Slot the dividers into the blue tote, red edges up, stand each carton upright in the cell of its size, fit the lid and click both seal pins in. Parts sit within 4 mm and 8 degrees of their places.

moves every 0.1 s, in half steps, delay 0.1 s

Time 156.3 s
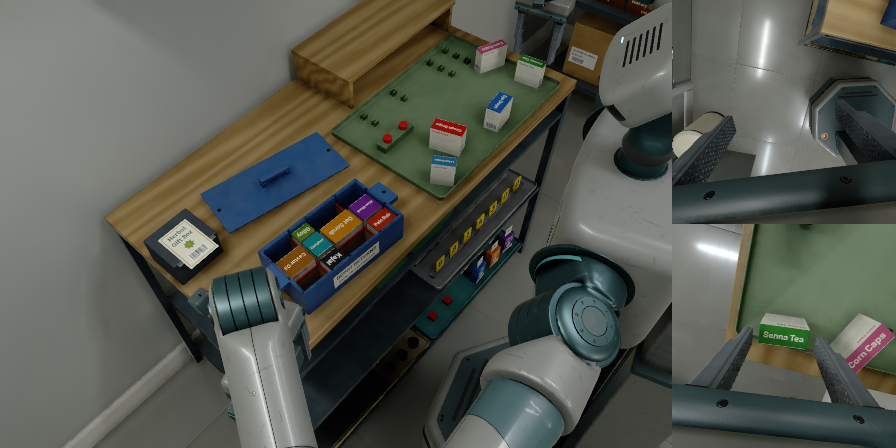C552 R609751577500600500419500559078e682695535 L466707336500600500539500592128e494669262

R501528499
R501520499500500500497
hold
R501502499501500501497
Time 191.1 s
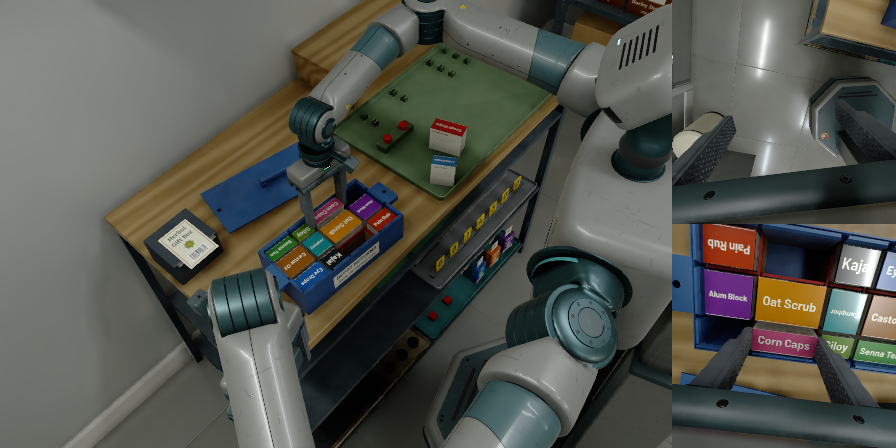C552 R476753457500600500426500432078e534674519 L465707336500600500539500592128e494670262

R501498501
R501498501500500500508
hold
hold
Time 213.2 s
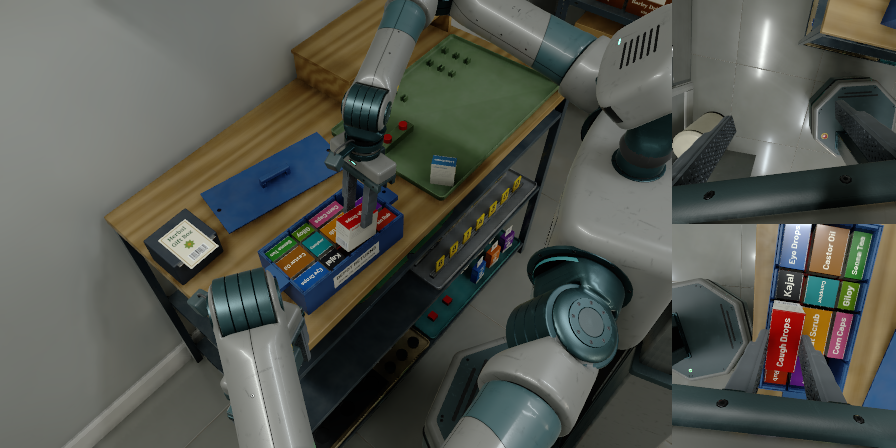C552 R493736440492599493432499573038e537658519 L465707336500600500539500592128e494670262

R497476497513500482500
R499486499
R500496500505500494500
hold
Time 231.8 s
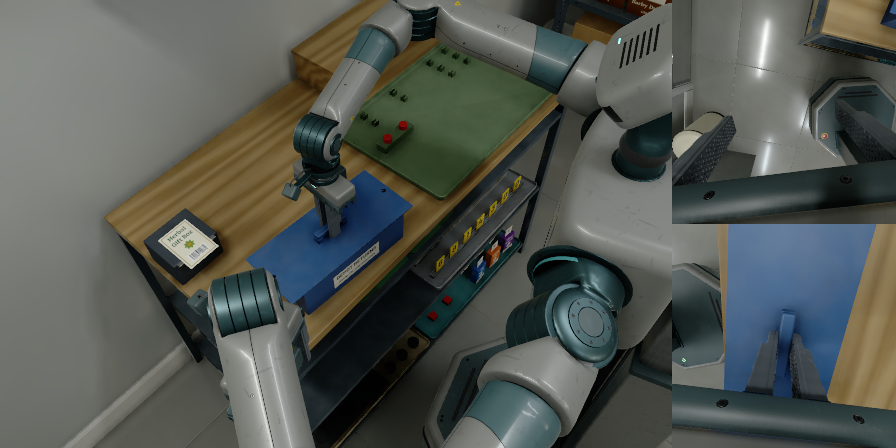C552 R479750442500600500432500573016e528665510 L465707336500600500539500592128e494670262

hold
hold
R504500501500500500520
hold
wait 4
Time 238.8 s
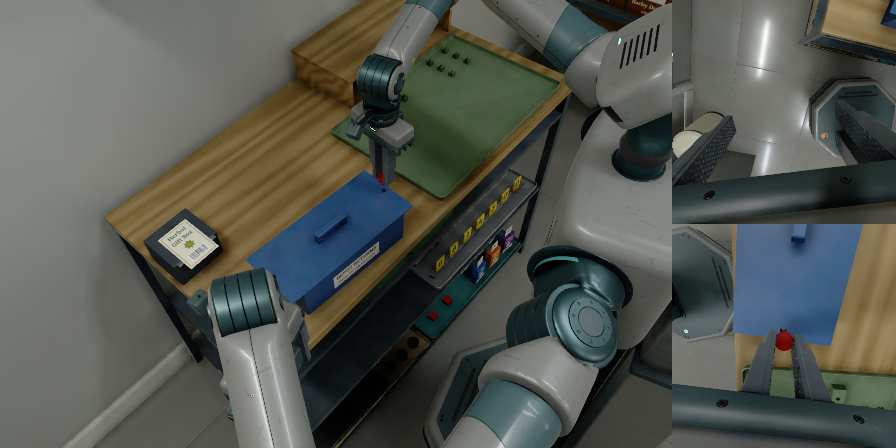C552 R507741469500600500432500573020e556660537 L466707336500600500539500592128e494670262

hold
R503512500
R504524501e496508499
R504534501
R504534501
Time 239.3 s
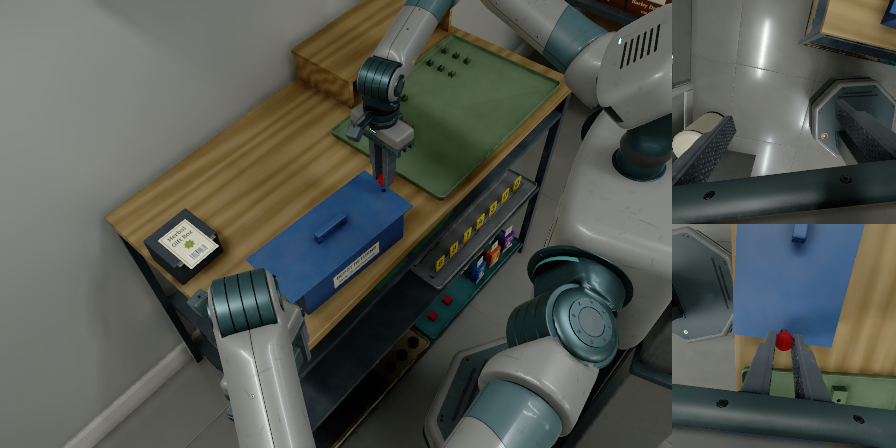C552 R507743469500600500432500573020e556661537 L465707336500600500539500592128e494670262

R504534501
R503532500
R501532501
R501532501
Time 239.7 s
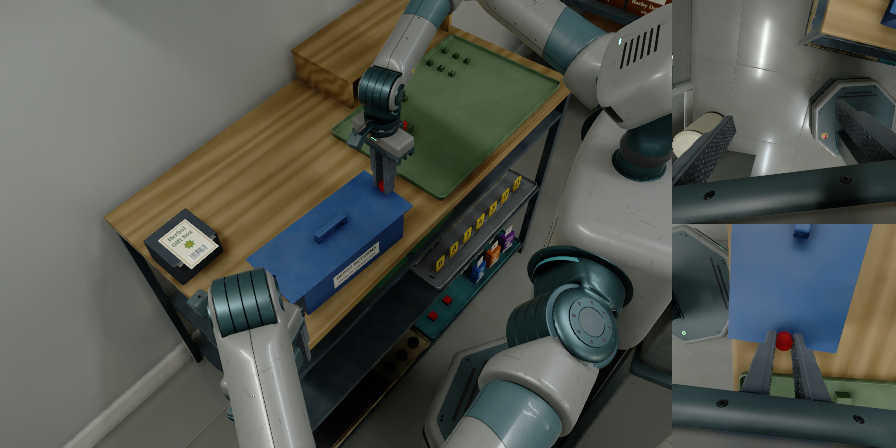C552 R508748469500600500432500573020e555663537 L466707336500600500539500592128e494670262

R501528501
hold
R501512501
R501506501
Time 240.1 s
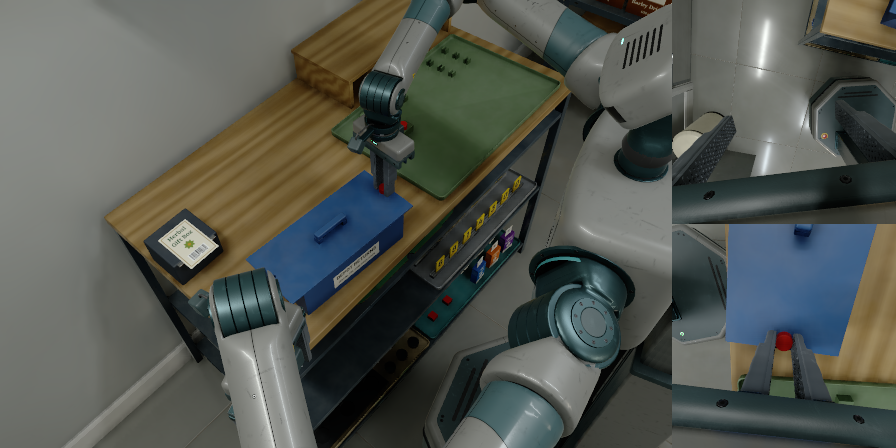C552 R508750469500600500432500573020e555664537 L466707336500600500539500592128e494670262

R501498501
R501494501
R501492501
hold
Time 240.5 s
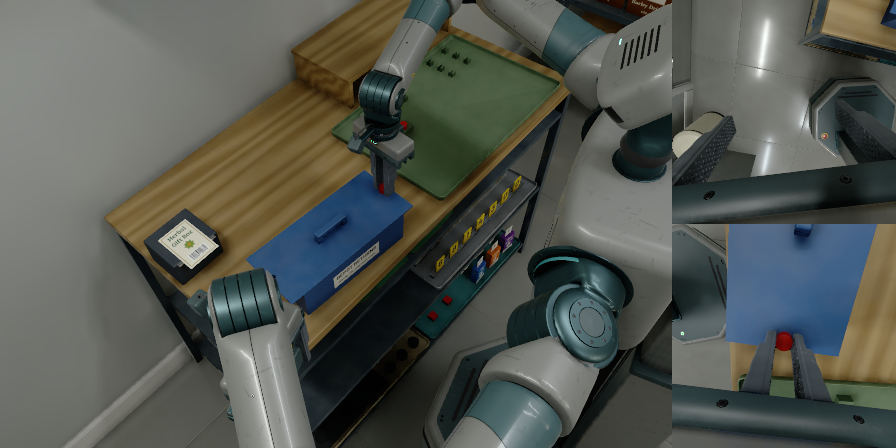C552 R508750469500600500432500573020e555664537 L465707336500600500539500592128e494670262

hold
hold
R501492501501502501516
hold
hold
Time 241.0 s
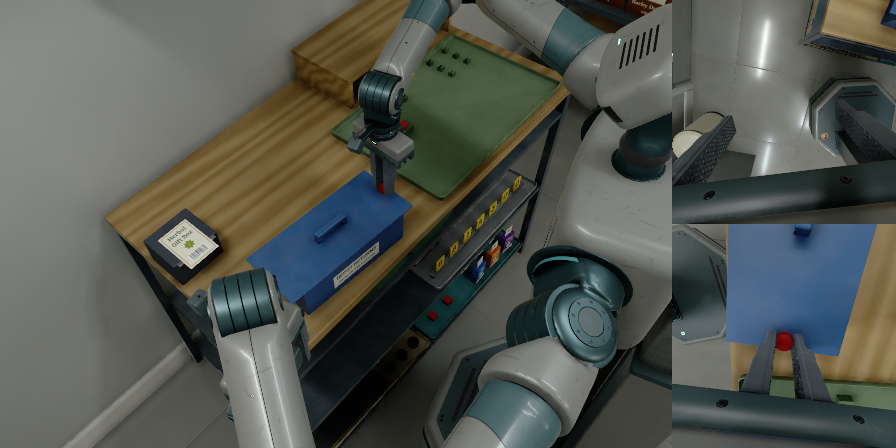C552 R507749469500600500432500574036e555664537 L465707336500600500539500592128e494670262

R503498500500500500500
R503488503
R505464510
R511452535
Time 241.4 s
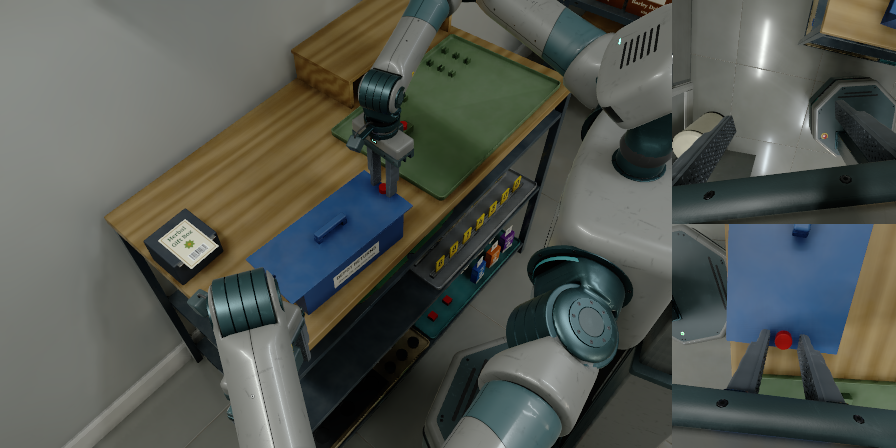C552 R508747469500600500432500574036e556663537 L465707336500600500539500592128e494670262

R520456573
R528474608e593492553
R533488629e607504558
R535496636e610512555
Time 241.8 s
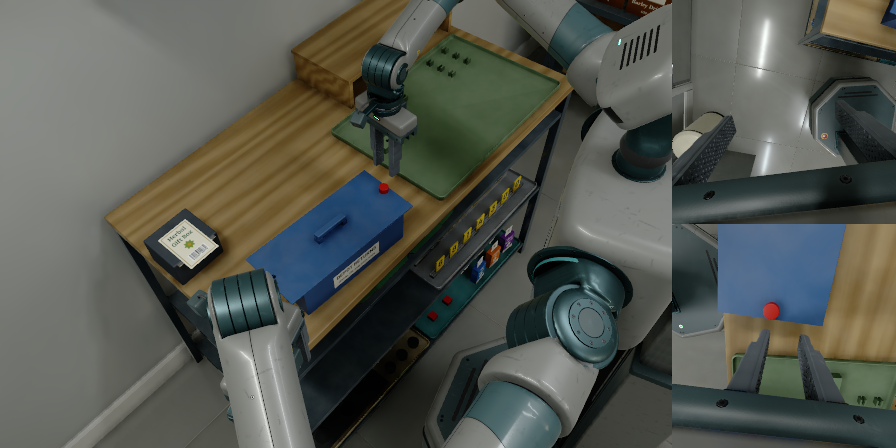C552 R511742484500600500432500574036e568661545 L466707336500600500539500592128e494670262

R535498636e611516551
R534500637e604516541
R535500639e605516537
R535500639e596514529
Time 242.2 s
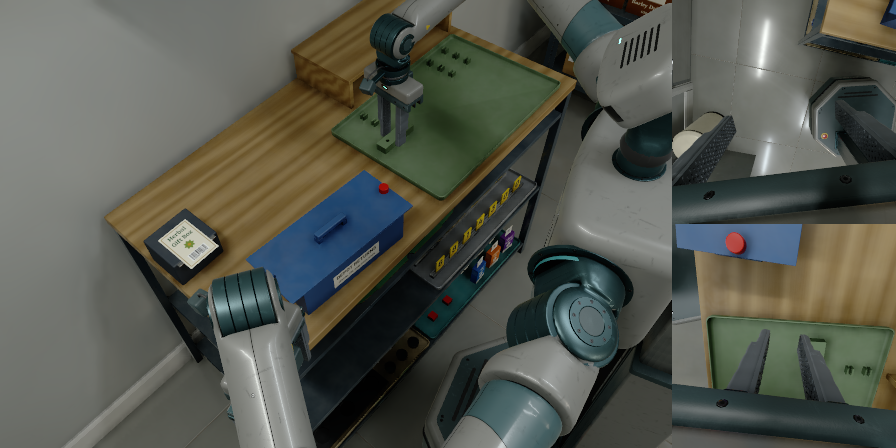C552 R516742506500600500432500574036e586663552 L466707336500600500539500592128e494670262

R535500639
R532516630
R530542618
R523566590
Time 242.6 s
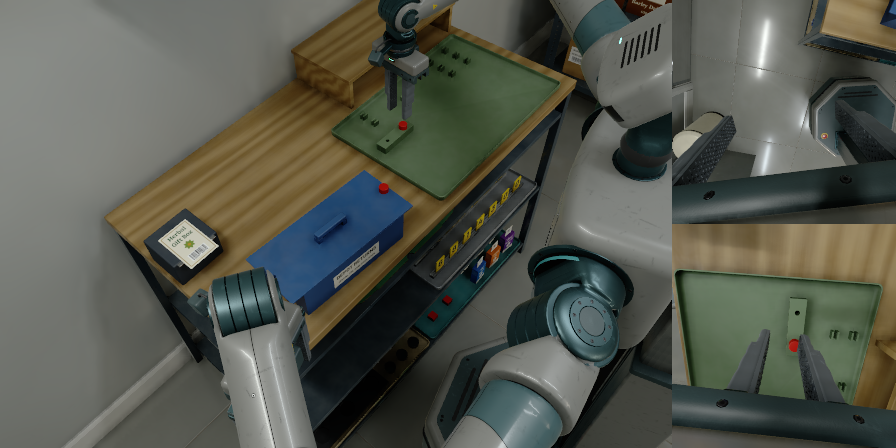C552 R520744527500600500432500574036e600667556 L466707336500600500539500592128e494670262

R516576556
R509562525
R505538507
hold
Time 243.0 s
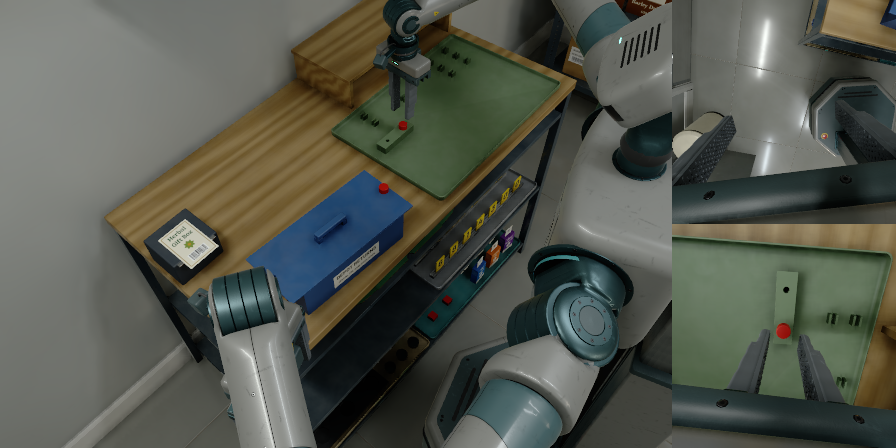C552 R522755534500600500432500574036e603672557 L465707336500600500539500592128e494670262

hold
hold
hold
R503512500
R503524500499500501500
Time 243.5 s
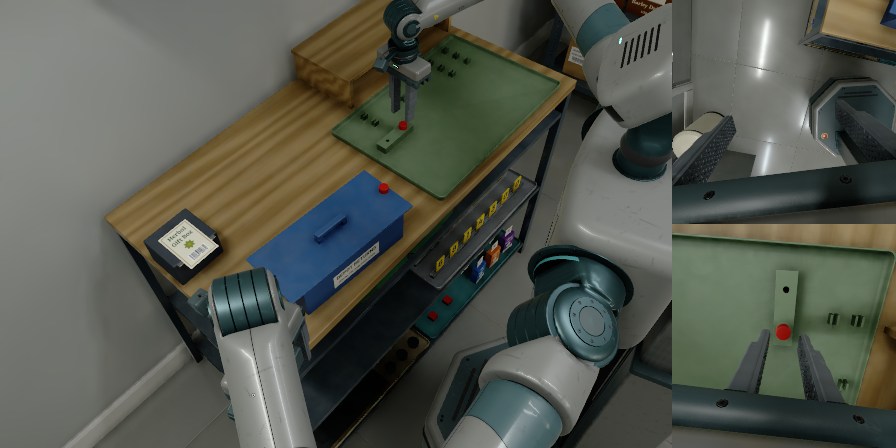C552 R522755534500600500432500574036e603673557 L466707336500600500539500592128e494670262

R503536500e494512500
R503540500e490512499
R503540500
R504536498
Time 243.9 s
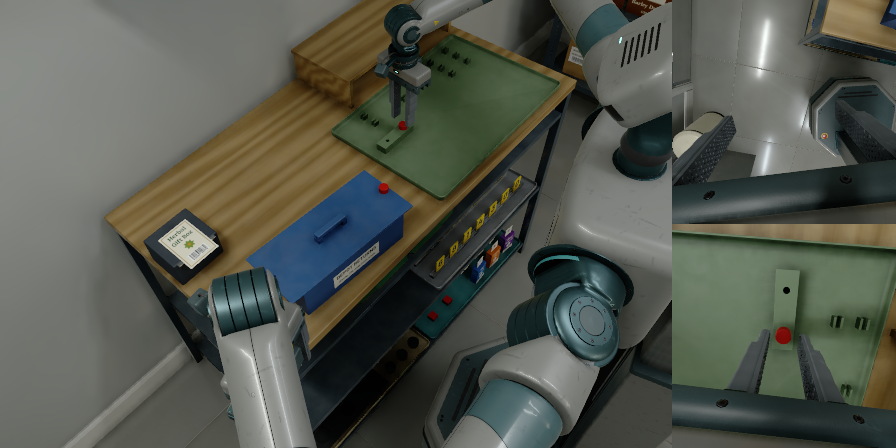C552 R522761534500600500432500574036e602675557 L466707336500600500539500592128e494670262

R503524500
hold
R503504500
hold
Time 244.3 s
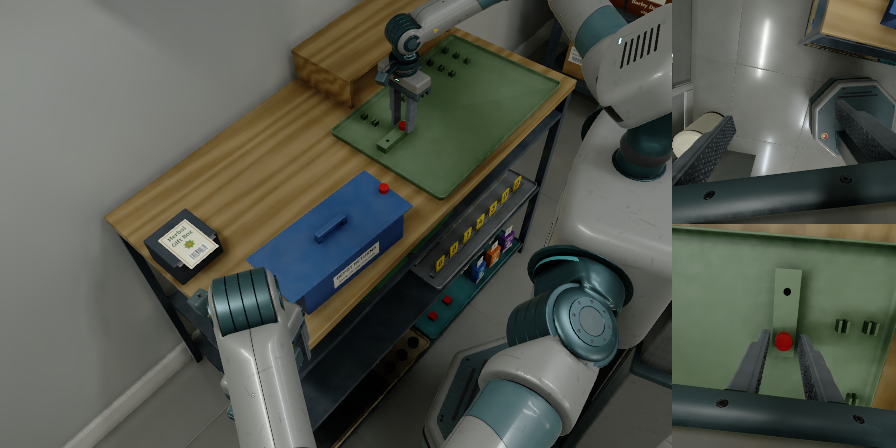C552 R522765534500600500432500574036e602676557 L466707336500600500539500592128e494670262

R503498500500500500464
hold
hold
hold
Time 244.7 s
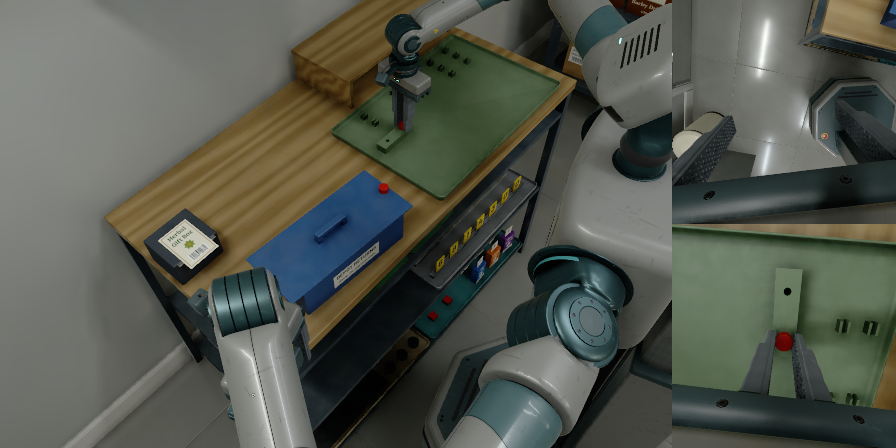C552 R523765534500600500432500574020e602676557 L466707336500600500539500592128e494670262

R501496499
R501476499
R501452499
R501416501
R501390499
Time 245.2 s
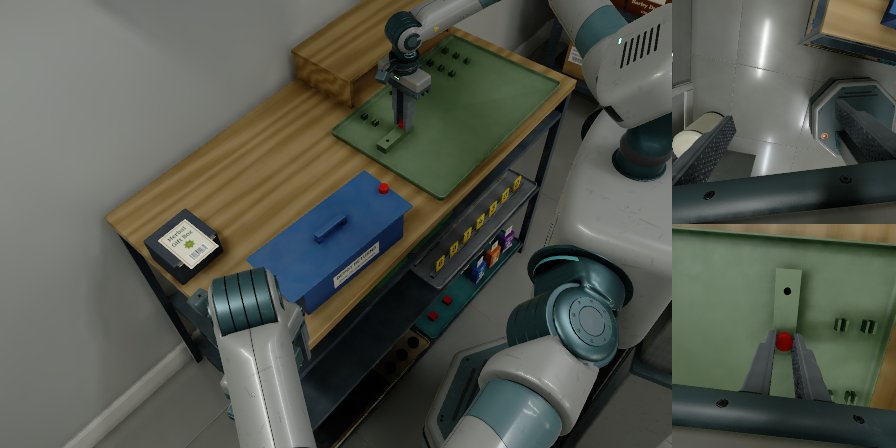C552 R522761534499600500432500574020e603674557 L465707336500600500539500592128e494670262

R500370497e508448497
R498364490e498440493
R482378467
R465400438
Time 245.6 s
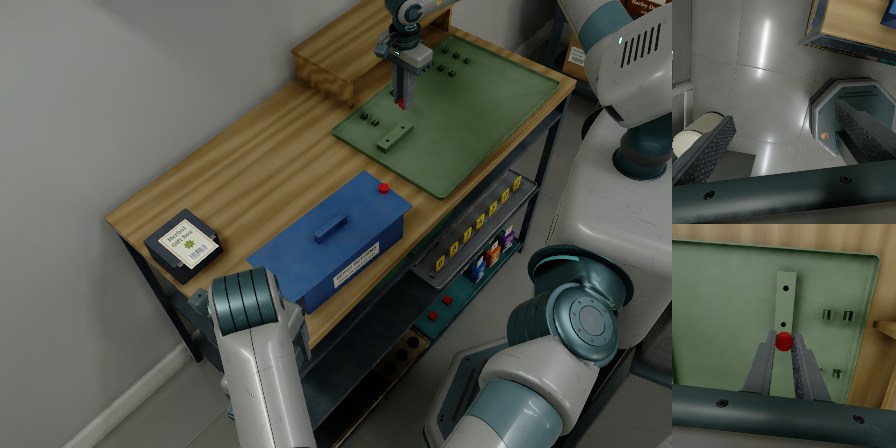C552 R522741533499600500432500574020e604665556 L466707336500600500539500592128e494670262

R446438409
R435468391
R427490381e384474466
R426498377
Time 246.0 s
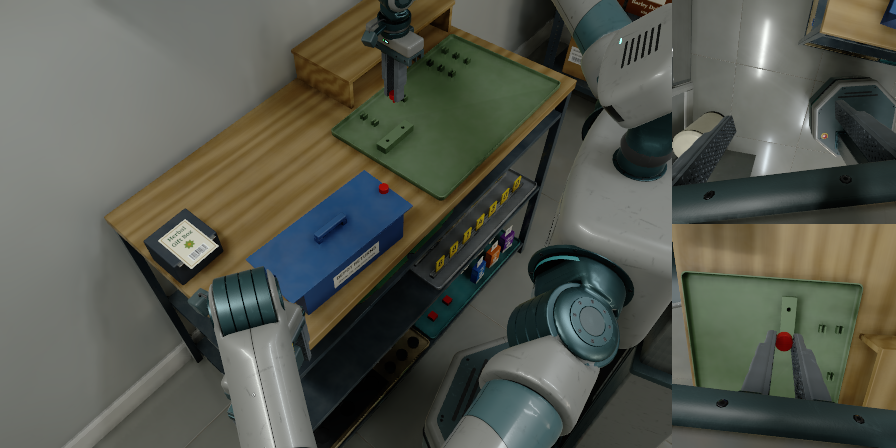C552 R513731519500600500432500574020e589660553 L465707336500600500539500592128e494670262

R426500377
R427500375
R426502377e380488441
R426502377e383488435
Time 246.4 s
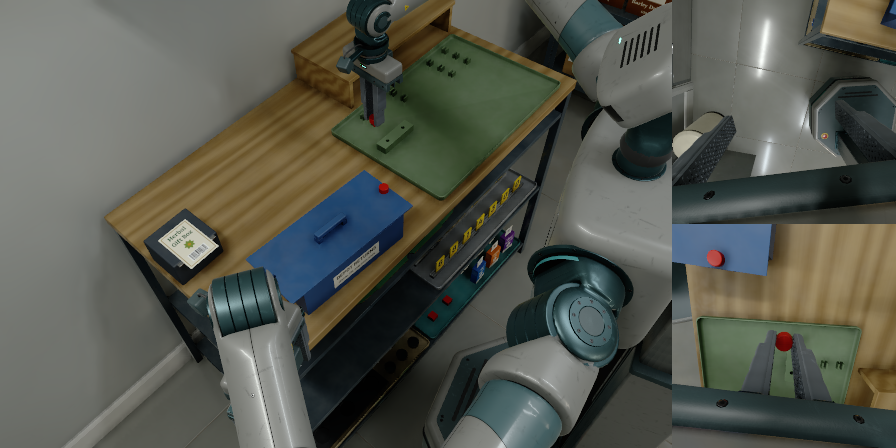C552 R501731499500600500432500574020e570657545 L465707336500600500539500592128e494670262

R427502378e385486427
R427500378e388490421
R427500378e392494416
R427500378e395498411
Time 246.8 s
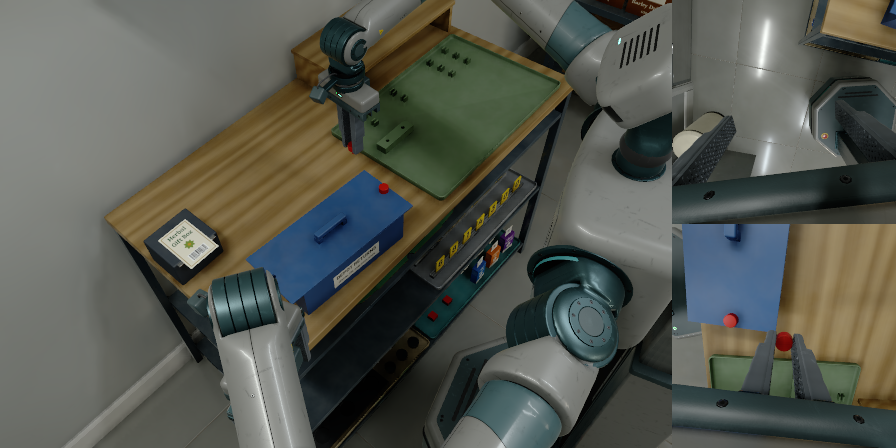C552 R489732479500600500432500574020e552654532 L465707336500600500539500592128e494670262

R427500378e399502406
R427500378
R427500378
R427502378
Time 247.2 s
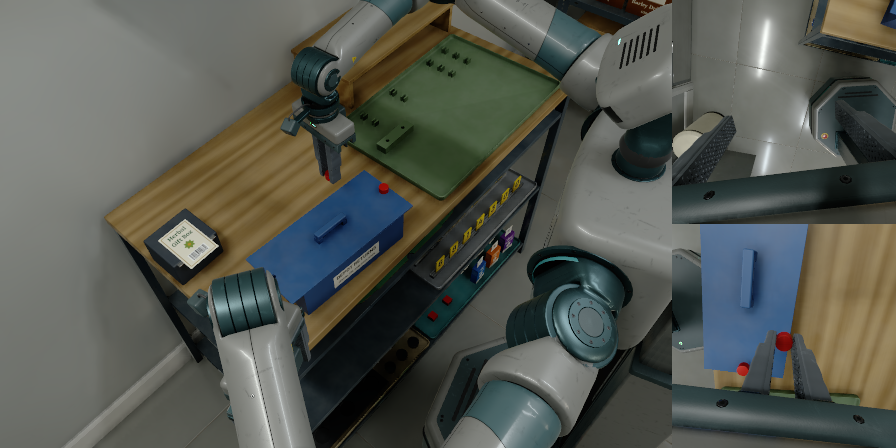C552 R477732460500600500432500574020e536654517 L465707336500600500539500592128e494670262

R427502378
R426500377
R427500378
R427502378
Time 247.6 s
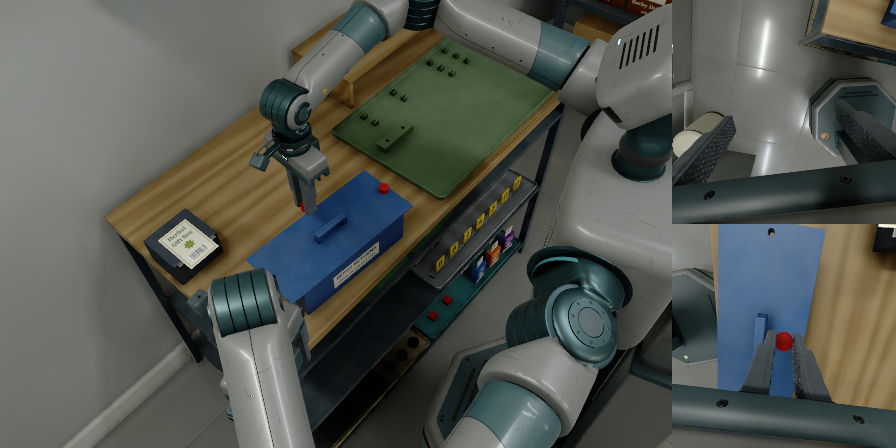C552 R465732440501600500432500574020e523657498 L465707336500600500539500592128e494670262

R429510380
R433522387
R450540416
R470550447
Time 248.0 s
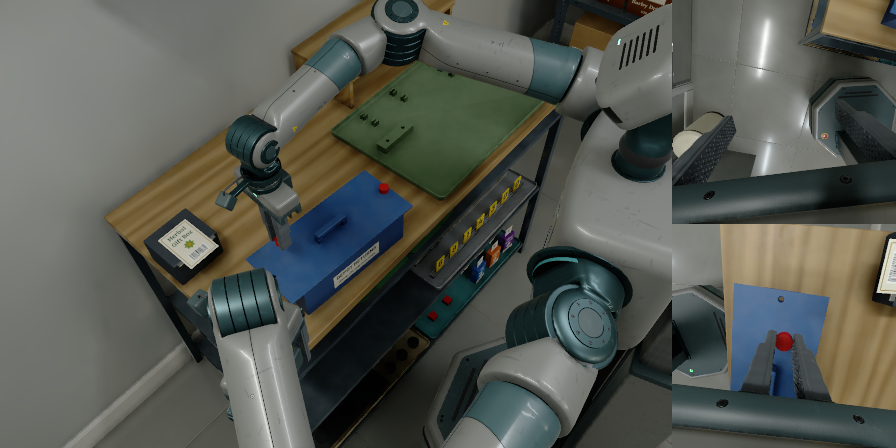C552 R453735420501600500432501574020e514661477 L465707336500600500539500592128e493670262

R486542476
hold
hold
hold
